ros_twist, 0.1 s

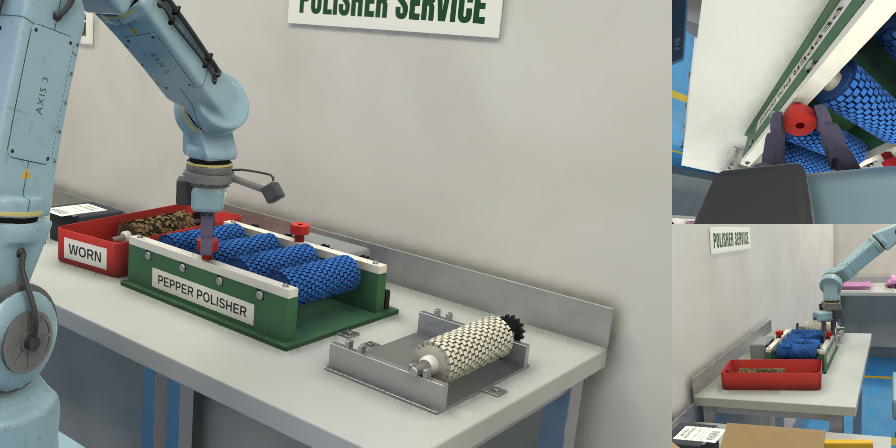R 418 62 98, 1 0 -100, 71 71 1, 30. Camera -361 -811 404, 75 62 -22, 65 -76 7

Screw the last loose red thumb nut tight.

twist: {linear: {x: -0.009, y: 0.015, z: 0.000}, angular: {x: 0.07, y: -0.01, z: -1.80}}
gripper: {position: 0.001}
